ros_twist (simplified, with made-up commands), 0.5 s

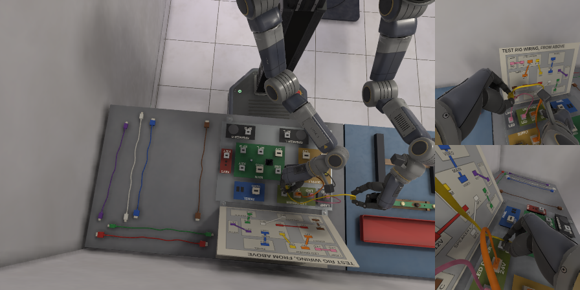R 596 -43 65, 45 -7 -89, -9 -100 3, 0, tips 15 40 123, 17 51 124, 6 45 63, -10 43 56, -22 42 51. L 629 134 245, 2 -61 -79, -100 -4 0, 3, tips 15 -33 124, 16 -58 126, 7 -45 63, -10 -43 56, -22 -42 51. Base. Camera 711 -308 1206, -24 0 -97, -3 100 1

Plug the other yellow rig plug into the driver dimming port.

right_twist: {linear: {x: 0.000, y: 0.001, z: 0.152}, angular: {x: -0.05, y: 0.05, z: 0.15}}
right_gripper: {position: 0.019}
right_thumb: {thumb_x: -0.001, thumb_y: -0.038, thumb_z: 0.004}
right_index: {index_x: -0.004, index_y: 0.041, index_z: 0.005}
right_middle: {middle_x: 0.000, middle_y: -0.004, middle_z: 0.021}
right_ring: {ring_x: 0.000, ring_y: -0.004, ring_z: 0.016}
right_little: {little_x: 0.000, little_y: -0.004, little_z: 0.015}
left_twist: {linear: {x: 0.000, y: 0.000, z: 0.000}, angular: {x: 0.00, y: 0.00, z: 0.00}}
left_gripper: {position: 0.000}
left_thumb: {thumb_x: 0.000, thumb_y: 0.000, thumb_z: 0.000}
left_index: {index_x: 0.000, index_y: 0.000, index_z: 0.000}
left_middle: {middle_x: 0.000, middle_y: 0.000, middle_z: 0.000}
left_ring: {ring_x: 0.000, ring_y: 0.000, ring_z: 0.000}
left_little: {little_x: 0.000, little_y: 0.000, little_z: 0.000}
cmd_vel: {linear: {x: 0.000, y: 0.000}, angular: {z: 0.000}}
